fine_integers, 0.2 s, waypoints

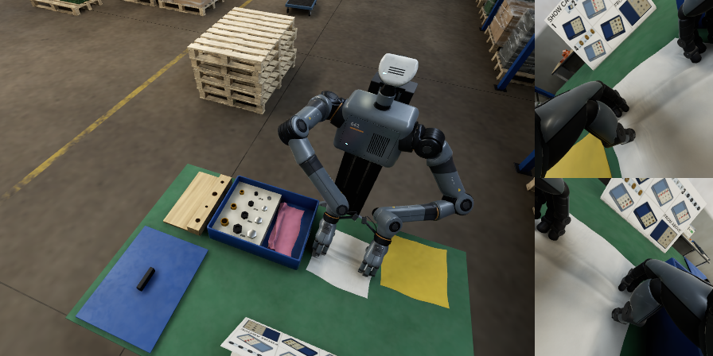R 501 21 857, 0 -1 -100, 100 6 0, 40, tips 16 19 124, 26 71 125, 6 82 125, -14 62 121. L 491 200 857, 1 1 -100, -100 -6 -1, 35, tips 17 -22 124, 26 -74 125, 6 -73 125, -14 -64 121. Base. Camera 1148 80 1985, -58 -31 -76, -51 86 3
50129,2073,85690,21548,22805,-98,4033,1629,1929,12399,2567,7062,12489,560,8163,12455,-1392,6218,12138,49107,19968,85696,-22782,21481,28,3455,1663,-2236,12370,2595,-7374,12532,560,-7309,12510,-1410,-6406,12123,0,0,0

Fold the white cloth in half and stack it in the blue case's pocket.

50108,2077,85375,21553,22823,-166,2247,1680,2521,12398,2521,6552,12477,560,8172,12537,-1293,5619,12138,48953,20016,85259,-22860,21543,192,1595,1663,-2746,12370,2545,-6873,12484,560,-7229,12502,-1359,-5799,12124,-1,0,2
